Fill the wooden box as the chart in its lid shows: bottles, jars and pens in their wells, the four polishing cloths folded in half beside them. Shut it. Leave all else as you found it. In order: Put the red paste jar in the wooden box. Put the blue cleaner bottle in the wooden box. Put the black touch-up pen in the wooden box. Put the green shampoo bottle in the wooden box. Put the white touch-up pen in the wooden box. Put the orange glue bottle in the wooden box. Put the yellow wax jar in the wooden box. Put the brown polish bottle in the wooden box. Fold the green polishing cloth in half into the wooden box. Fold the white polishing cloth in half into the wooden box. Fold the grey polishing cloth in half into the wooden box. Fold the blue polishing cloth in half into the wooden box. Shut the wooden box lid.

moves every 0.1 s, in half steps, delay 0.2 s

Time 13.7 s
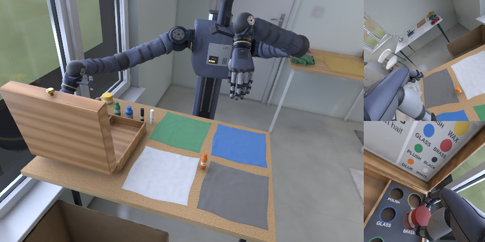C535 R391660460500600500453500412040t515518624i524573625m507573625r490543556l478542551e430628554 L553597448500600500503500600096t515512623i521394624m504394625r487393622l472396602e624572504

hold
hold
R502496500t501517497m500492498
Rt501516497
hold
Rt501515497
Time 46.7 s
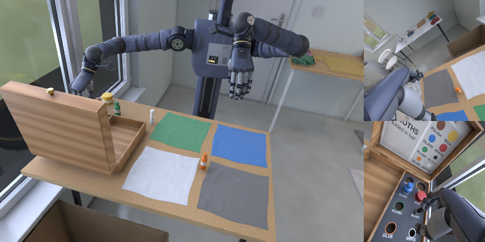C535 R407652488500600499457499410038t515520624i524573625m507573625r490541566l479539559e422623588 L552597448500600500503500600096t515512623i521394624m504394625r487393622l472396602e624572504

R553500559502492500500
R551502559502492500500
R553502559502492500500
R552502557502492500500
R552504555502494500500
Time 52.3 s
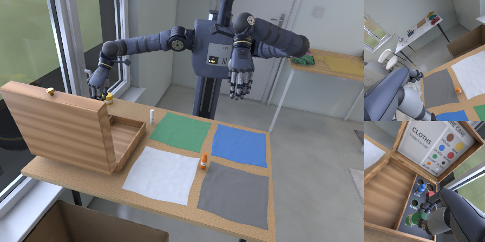C535 R420647487500600501458501409009t515532624i524555625m506558625r490543556l478542551e421615586 L553597448500600500503500600096t515512623i521394624m504394625r487393622l472396602e624572504

R471500438498508500500e508344439
R480514453
R492530473498502500500
R496534489
R498528498t501516495i498494498
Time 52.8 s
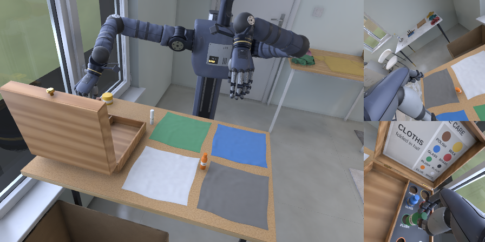C535 R413650473500600501452501412009t515532624i524554625m506558625r490543556l478542551e422585573 L553597448500600500503500600096t515512623i521394624m504394625r487393622l472396602e624572504

R500514502t500512497i499496499m500492497r500500499
hold
R502500500m500492496
hold
hold
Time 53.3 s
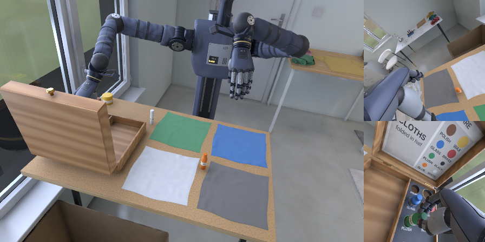C535 R413654472500600500452500412010t515532625i524555625m506558626r490543556l478542551e422586572 L553597448500600500503500600096t515512623i521394624m504394625r487393622l472396602e624572504

R500502500
R500506500
R498508500
R498508500
R498508500
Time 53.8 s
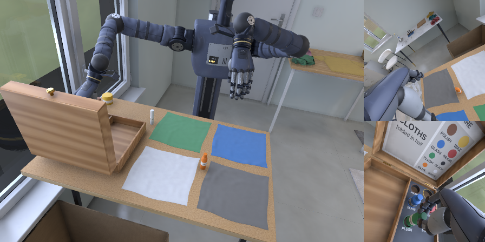C535 R413655472500600500452500412009t515532625i524554625m506558625r490543556l478542551e422586571 L553597448500600500503500600096t515512623i521394624m504394625r487393622l472396602e624572504

R500510500
R502510500
R502510500
R500510500
R498510502
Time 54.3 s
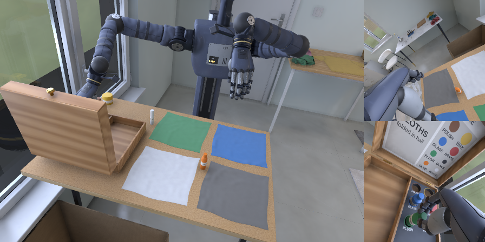C535 R413658472500600500452500412009t515532625i524554625m506558625r490543556l478542551e422586570 L553597448500600500503500600096t515512623i521394624m504394625r487393622l472396602e624572504

R500508502
R500510500
R500510500
R500510500
R502510500
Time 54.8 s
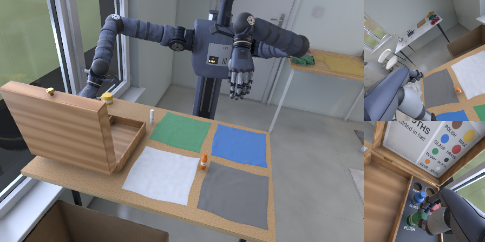C535 R413661472500600500452500412009t515532625i524554625m506558625r490543556l478542551e422586569 L553597448500600500503500600096t515512623i521394624m504394625r487393622l472396602e624572504

R500510500
R500508500
R500510502
hold
R500506502t501514496i498495498m500491496
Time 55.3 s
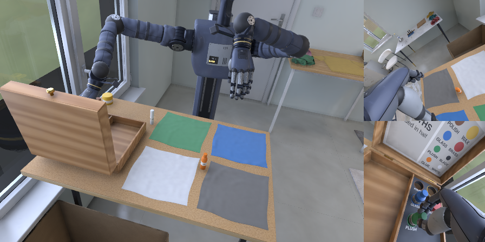C535 R413664472500600500452500412009t515532625i524554625m506558625r490543556l478542551e422586568 L553597448500600500503500600096t515512623i521394624m504394625r487393622l472396602e624572504

Rt501516495i498494497m500490495
Rt501517494i498493497m500489495
R500500500
hold
hold
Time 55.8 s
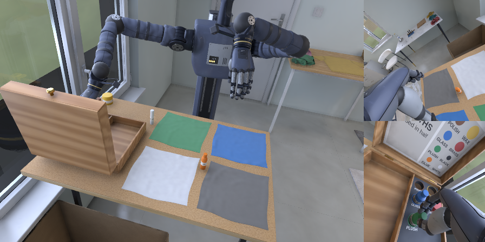C535 R413664472500600500452500412009t515532624i524554625m507558625r490543556l478542551e422586568 L553597448500600500503500600096t515512623i521394624m504394625r487393622l472396602e624572504

hold
hold
Rt501509498i499497499m499494498
Rt501500500i500499500m500499500
Rt500498500i500501500m500501500
Rt500498500i500503500m500503500
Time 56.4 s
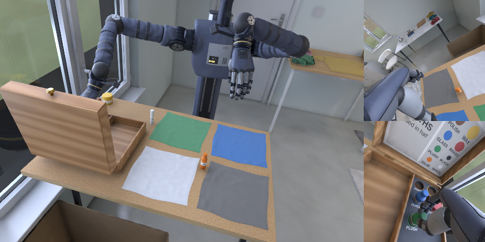C535 R413664472500600500452500412011t515531625i524555625m506558625r490543556l478542551e422586568 L553597448500600500503500600096t515512623i521394624m504394625r487393622l472396602e624572504

Rt500497500i500504500m500504500
Rt500493500i501513501m500509500r500499502l500499501
R500500500t500495500i500511500r500498506l501497503
Rt500498500r500498506l500499504
Rt500501500r500498504l500499503
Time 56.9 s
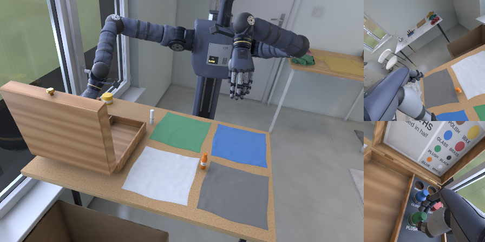C535 R413664472500600500452500412027t515524625i525566626m507567625r490541558l478540552e422586568 L553597448500600500503500600096t515512623i521394624m504394625r487393622l472396602e624572504

Rr500500504l501499505
hold
Rr500501503l501500504
Rr500500502
hold
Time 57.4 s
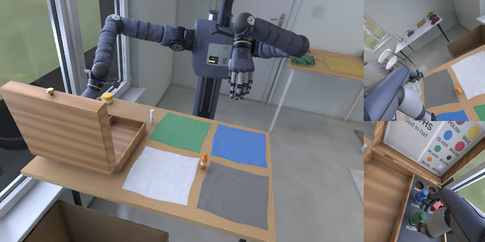C535 R413664472500600500452500412029t515525625i524568625m507569625r490541565l479539559e422586568 L553597448500600500503500600096t515512623i521394624m504394625r487393622l472396602e624572504

hold
R500490500
R500478502
R501460504
R505448505
R520452510500496500500
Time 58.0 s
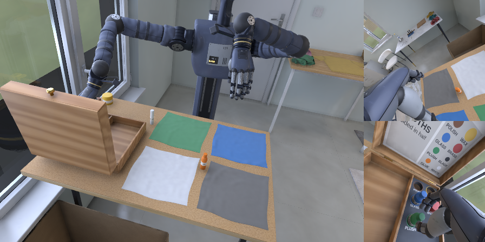C535 R413659472500600500452500412028t515525625i524568625m507569625r490540566l479539560e422586570 L553597448500600500503500600096t515512623i521394624m504394625r487393622l472396602e624572504

R538466517500490500500t500497500i500504500m500503500
R554484526500484500500t500496500m500504500
R566496532502482500500
R570500533502480500500
R572500532500480500500
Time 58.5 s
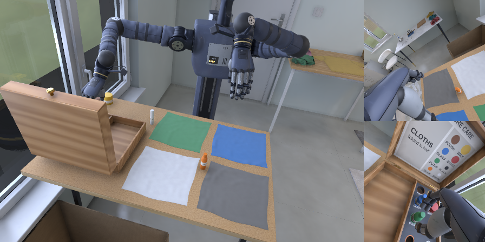C535 R426652478500600500463500407036t515521625i524572625m507572625r490540566l479539560e420595579 L553597448500600500503500600096t515512623i521394624m504394625r487393622l472396602e624572504

R572500534500480500500e503590526
R570500535500482500500
R570500535502482500500
R570500533502480500500
R570500533502480498500
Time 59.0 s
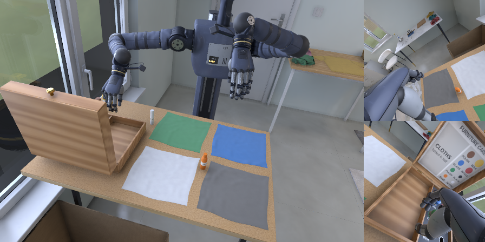C535 R443652486499600500479499402036t515521625i524572625m507573625r490540566l479539560e420615585 L553597448500600500503500600096t515512623i521394624m504394625r487393622l472396602e624572504

R570500535502482498500
R572500534500482500500
R572500532500480500500
R570500533502480500500
R568502533502482498500
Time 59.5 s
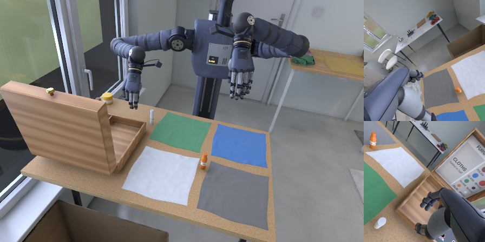C535 R463652495499600500497500400036t515521625i524572625m507573625r490540566l479539560e421620587 L553597448500600500503500600096t515512623i521394624m504394625r487393622l472396602e624572504

R563510530500482498500
R552520524500484500500e497486496
R531532514e498492498
R513542505e501508504
R502538502500500498500e504516509
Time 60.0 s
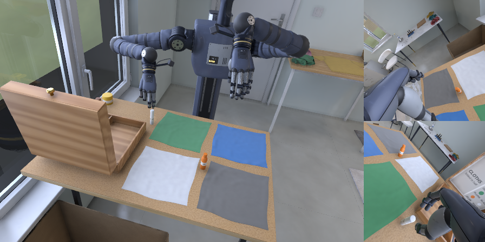C535 R478657502499600500511500401036t515521625i524572625m507573625r490540566l479539560e421617586 L553597448500600500503500600096t515512623i521394624m504394625r487393622l472396602e624572504

R500530500e502510508
R500522500
R500520500
R500516500
R500512500
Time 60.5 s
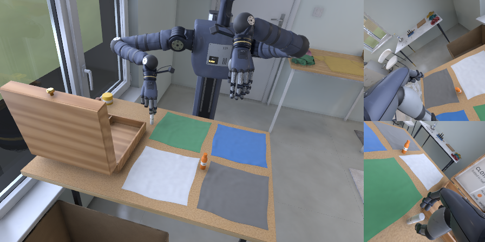C535 R478664503500600500511500401036t515521625i524572625m507573625r490540566l479539560e422620588 L553597448500600500503500600096t515512623i521394624m504394625r487393622l472396602e624572504

hold
hold
hold
Rt500507500i500495500m500495500
hold
Rt500507500i500495500m500495500
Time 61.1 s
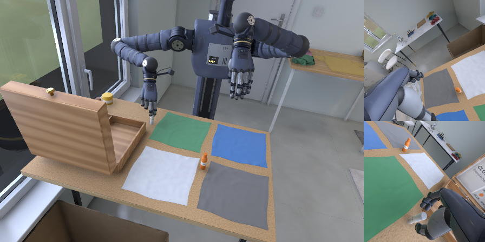C535 R478666502500600500511500401034t515522625i524571625m507572625r490540566l479539560e422621588 L553597448500600500503500600096t515512623i521394624m504394625r487393622l472396602e624572504

Rt500506500i500495500m500494500
Rt500505500i500495500m500495500
Rt500505500i500495500m500494500
Rt500506500i500495500m500494500
Rt500506500i500495500m500494500
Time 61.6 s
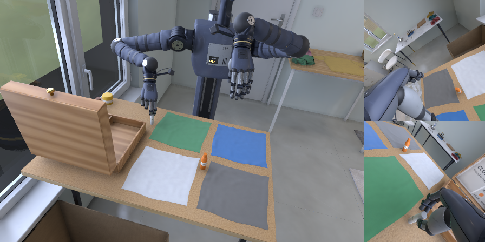C535 R478666502500600500511500401015t515532625i524563625m507563626r490540566l479539560e422621588 L553597448500600500503500600096t515512623i521394624m504394625r487393622l472396602e624572504

Rt500501499i500495500m500500499
Ri500495500
Rt500509497i499498499m499495498
Rt501516496i499497498m499492498r500500498l500500498
Rt502518496i498496498m499491498r500500497
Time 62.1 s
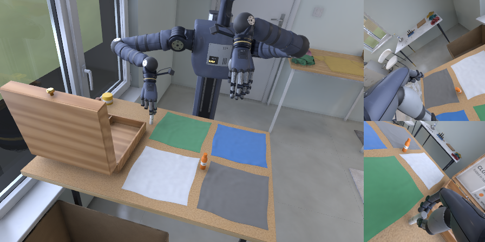C535 R478666502500600500511500401011t515533625i524558626m507561625r490540566l479539560e422621588 L553597448500600500503500600096t515512623i521394624m504394625r487393622l472396602e624572504

Rt501516496i499494498m500491497r500500497l501500497
Rm500490496r500500497
Ri499493497r500500497l501501498
Rt501515495r500500497l500500498
Rr500500497l500500498
